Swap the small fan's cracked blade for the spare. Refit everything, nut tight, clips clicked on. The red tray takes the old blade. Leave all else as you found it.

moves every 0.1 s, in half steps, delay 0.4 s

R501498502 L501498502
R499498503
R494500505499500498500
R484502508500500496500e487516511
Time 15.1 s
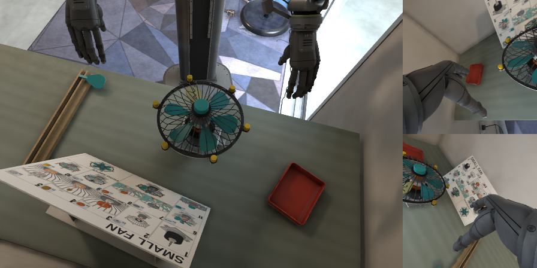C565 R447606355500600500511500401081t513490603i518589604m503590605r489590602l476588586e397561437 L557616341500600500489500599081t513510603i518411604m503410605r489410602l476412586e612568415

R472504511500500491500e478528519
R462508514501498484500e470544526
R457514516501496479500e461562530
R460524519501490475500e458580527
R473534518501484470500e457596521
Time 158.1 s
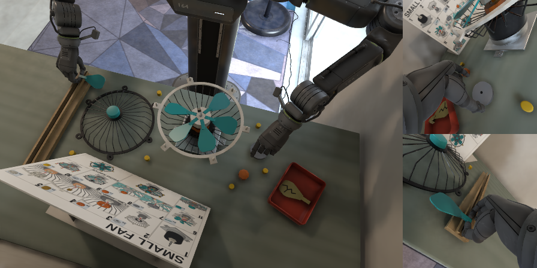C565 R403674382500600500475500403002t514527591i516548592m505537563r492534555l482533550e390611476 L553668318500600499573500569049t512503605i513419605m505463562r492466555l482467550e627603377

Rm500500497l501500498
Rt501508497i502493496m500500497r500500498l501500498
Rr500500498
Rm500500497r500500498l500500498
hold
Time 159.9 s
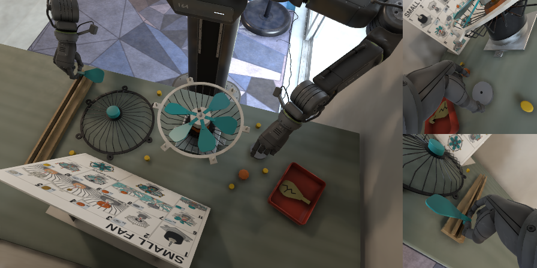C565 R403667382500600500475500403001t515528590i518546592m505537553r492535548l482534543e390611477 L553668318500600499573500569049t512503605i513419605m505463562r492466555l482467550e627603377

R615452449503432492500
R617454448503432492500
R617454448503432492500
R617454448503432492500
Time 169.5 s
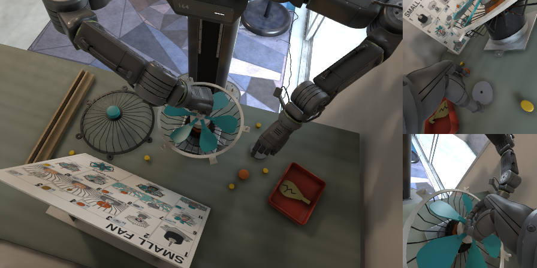C565 R505644335501600506596497526000t514533591i516543592m505537563r491534556l482532550e428597374 L554668318500600499573500569049t512503605i513419605m505463562r492466555l482467550e627604378

R500510500m500500498r500500498l500500498
R500508500i500498499m500500498r500501498
hold
R498502501
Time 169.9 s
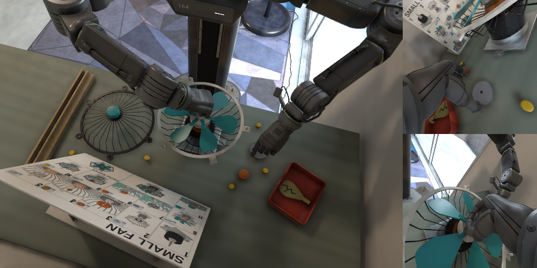C565 R505646335501600506596497526000t514533590i516542591m506537560r491534553l482533548e429599374 L554668318500600499573500569049t512503605i513419605m505463562r492466555l482467550e627604378

Rt501504499i501496498
Rt501507497i502494496m500500499r500501499l500501499
Rt501508496i502493495m500500497r500500498l500501498
hold
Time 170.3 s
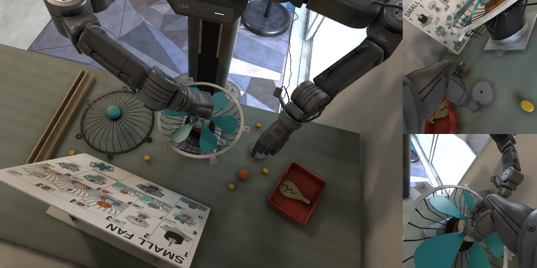C565 R505647334501600506596497526000t515533590i516542591m506537558r492534551l482533546e429599373 L554668318500600499573501569049t512503605i513419605m505463562r492466555l482467550e627603378

R499490503r500500498l500501498
R499474503m500500498
R489452505499506498500t500504499i500497499m500500499e488470508
R470434508497518499500t499490505i498512504m500500502r500500502l501499502
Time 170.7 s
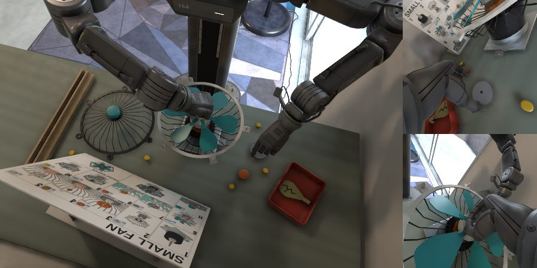C565 R505647334501600506596497526000t515533590i516541591m506537555r492535550l482534545e429599373 L554668318500600499573500569049t512503605i513419605m505463562r492466555l482467550e627604378

R437436513498538501500t498478505i497527505m500500504r500499503l501497504
R404454517498560501500t499475504i497530503m500500507l500499503
R379478521498574501500t499481501i498521501m500500506e381460593
R366494522498582501500t499490500r500500502l500500501
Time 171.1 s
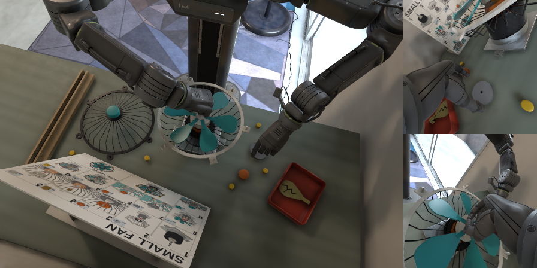C565 R505642334502600506597497525000t515533590i516542591m506537554r492535549l482535544e429598374 L554668317500600499573500569049t512503605i513419605m505463562r492466555l482467550e627604378

R365500523496584502500
R365504525497586504500l500500501
R369514523499584503500r500500502l500500501e424476614
R373528521499582503500l500500501
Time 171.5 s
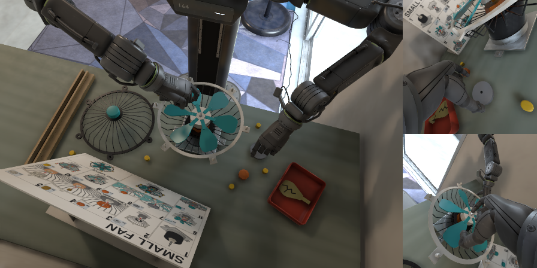C565 R486635337503600503599498486034t513508595i513572596m506537562r492534552l482533547e409588388 L553668318500600499573501568049t512503605i513419605m505463562r492466555l482467550e627603378

R379548521499576503500r500500502l501500501
R387564519499572503500l501500501
R398572518502566504500
R409572515502558504500l500500501
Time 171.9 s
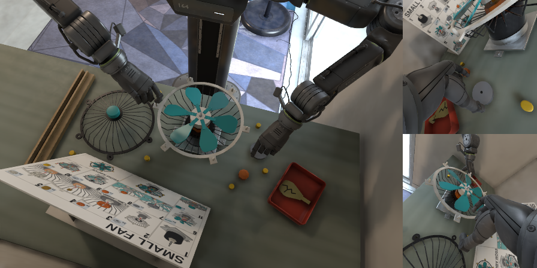C565 R464638340502600501581498441036t512506595i512573596m506537562r492534554l482533548e395584407 L553668318500600499573501569049t512503605i513419605m505463562r492466555l482467550e627603378

R426560513502548504500
R443546510499536503500e486536527
R463528507499524503500
R480514505
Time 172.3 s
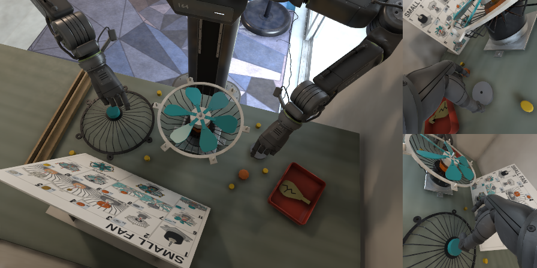C565 R446649342501600500552499415036t512506595i512573596m506537562r492534555l482533549e388588420 L553668318500600499573500569049t512503605i513419605m505463562r492466555l482467550e627603378

hold
hold
hold
hold
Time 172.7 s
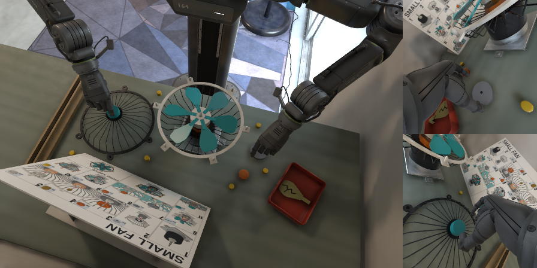C565 R439655344500600500537500407036t512506595i512573596m506537562r492534555l482533550e386593424 L553668318500600499573500569049t512503605i513419605m505463562r492466555l482467550e627603378

hold
hold
hold
hold
R503500501
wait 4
Li500499500m500500501
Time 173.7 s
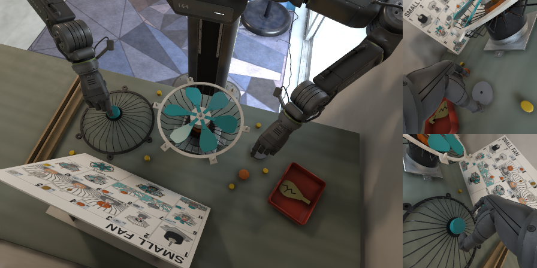C565 R439655344500600500536500407036t512506595i512573596m506537562r492534555l482533550e386593424 L553668318500600499573500569049t512503605i513419605m505463562r492466555l482467550e627603378

Lt500502500i502497500m499499512
Lt500505500i505495500m499488530
Lt500506499i506494499m499462540
Lt500505499i505496499m501454530
Li503498499
Lm501477501
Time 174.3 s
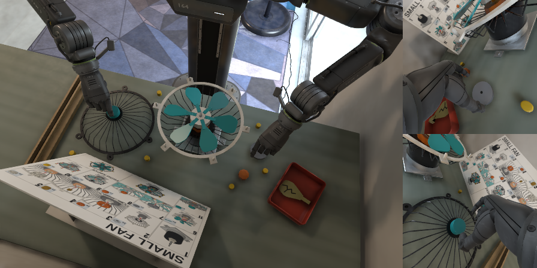C565 R439655344500600500536500407036t512506595i512573596m506537562r492534555l482533550e386593424 L553668318500600499573500569052t512504605i514416605m505464569r492466555l482467550e627603378

Lm500489500
hold
Rt500499500i500501501m499500501
Rt501496505i502505506m499501512
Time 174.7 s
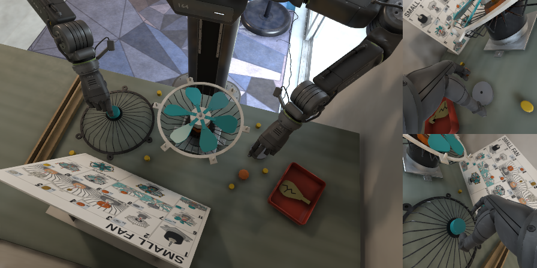C565 R439655344500600500536500407036t512506595i512573596m506537562r492534555l482533550e386593424 L553668318500600499573500569081t512510603i519414605m505419605r492466555l482467550e627603378

Rt502490508i504511509m498512530
Rt501486508i504511508m499538540
Rt500489504i505507504m500546530
Rt499494500i504504500
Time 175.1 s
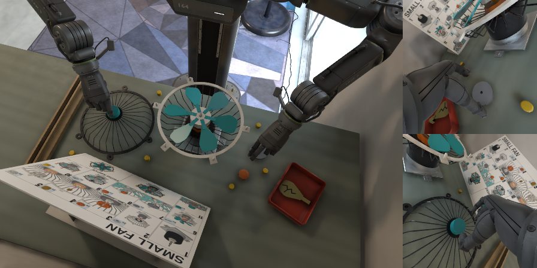C565 R439655344500600500536500407037t512506595i512574596m505537563r492534555l482533550e386593424 L553668318500600499573500569081t512510603i520414605m505410605r492466555l482467550e627603378

Rt499498499m502523501
hold
Ri501503499m501506500
Rt500499500
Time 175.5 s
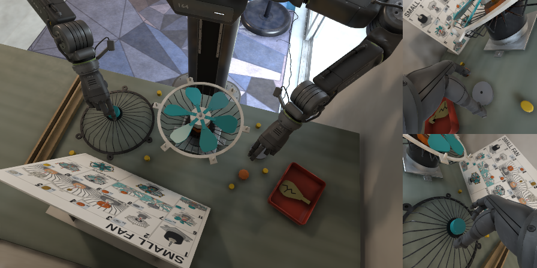C565 R439655343500600500536500407077t513491604i518587605m504574605r492534555l482533550e386593424 L553668318500600499573500569081t512510603i520414605m505410605r492466555l482467550e627603378

hold
hold
L501500502t500497501i500499500m500501500
L502512504t500493501i500503500m500505500
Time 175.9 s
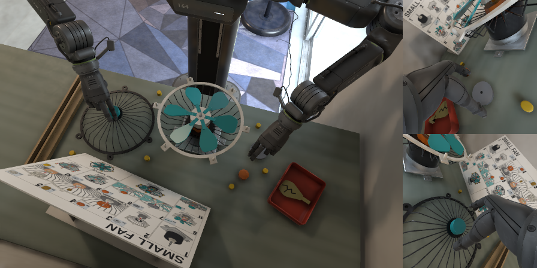C565 R439655344500600500536500407081t513490603i520587605m506590605r492534555l482533550e386593424 L553668318500600499573500569081t512510603i520414605m505410605r492466555l482467550e627603378

L504526505
L504536505i500503500m500505500
L502538504t500499500i500499500m500501500
L501536502t500494501i500502500m500503500r500500499l500500499
L501530502t501500500i500501500r500500501l500499500
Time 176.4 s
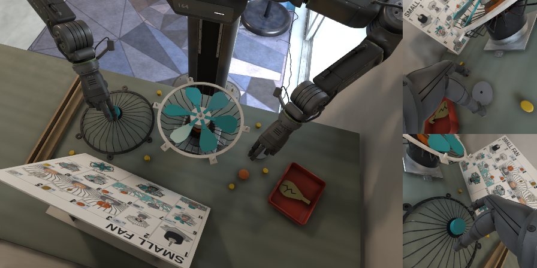C565 R439655344500600500536500407081t513489603i520588605m506590605r492534555l482533550e386593424 L554669318500600499573501569078t512506604i519416606m505413605r492466555l482467550e627604377

L501520502t500497500m500502500r500501500
Lt500503500r500500501l500500501
Lt500502500
Lt500498500i500501500m500503500
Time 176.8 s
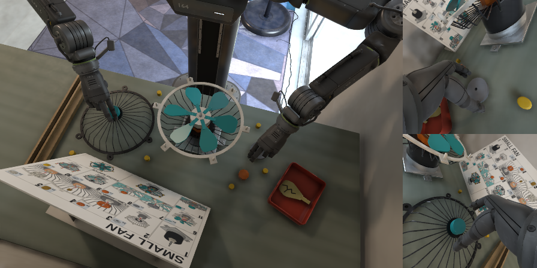C565 R439655343500600500536500407081t513489603i520588605m506590605r492534555l482533550e386593424 L554676318500600500573500568071t512501605i519418606m505417605r492466555l482467550e626605376

Li500504500m500505500
hold
Lt500497499m500505500
Lt500496500i501503500m500505501
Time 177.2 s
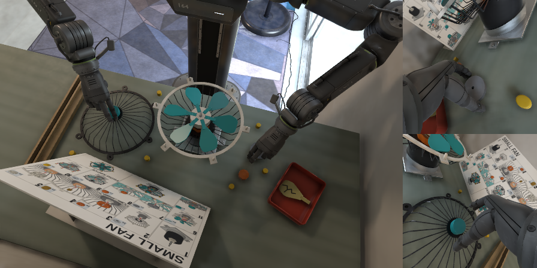C565 R439655344500600500536500407081t513489603i520588605m506590605r492534555l482533550e386593424 L554677318500600499573501569067t513500605i519421606m505420605r492466556l482467551e626606376

Lt500496500i501503500m500505500
Lt500494500m500505500
Li500503500m500505500
Li500503500m500505500
Lt500495500i500503500m500505500
Lt500495500i500504500m500505500
Lt500495500m500505500
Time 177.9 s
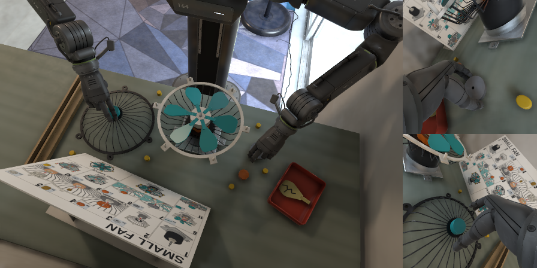C565 R439655344500600500536500407081t513489603i520588605m506590605r492534555l482533550e386593424 L554677318500600499573501568057t513495604i520425606m505425605r492466556l482467551e626606376

Lt500499500i500499500m501500500
Lt500493500i499501500m500502500r500500499l500500499
Lt501488499i499504500m500505499r500500497l501500498
Lt501485499i499506500m500506499
Lm500507499l501500498
Li500508500m500508499r500500498l501500498
Lt500486499r500500498
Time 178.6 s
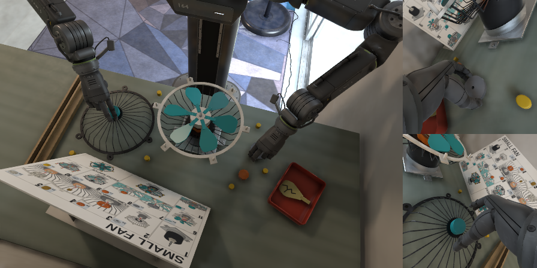C565 R439655344500600500536500407081t513489603i520588605m506590605r492534555l482533550e386593424 L554677318500600499573500569051t513492604i520427606m505429605r492466555l482467550e626606376

Lr500500498l500500498
hold
Lr500500498l500500498
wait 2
L501496502r500499498l500499498
L501492502
L499490503
L499480503
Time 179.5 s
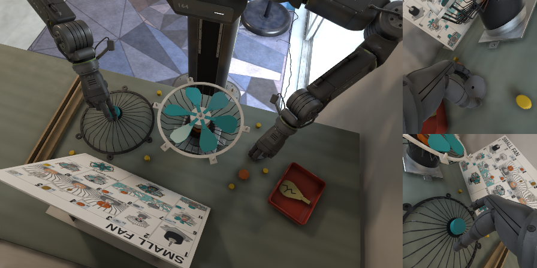C565 R439655344500600500536500407081t513489603i520588605m506590605r492534555l482533550e386593424 L554677318500600499573500569049t513491605i520428606m505430605r492467550l482467545e626606376

L499466503i499506500r499499499l500499499
L498440501
L496414502
L493388503500498500500
L492372506e506472513
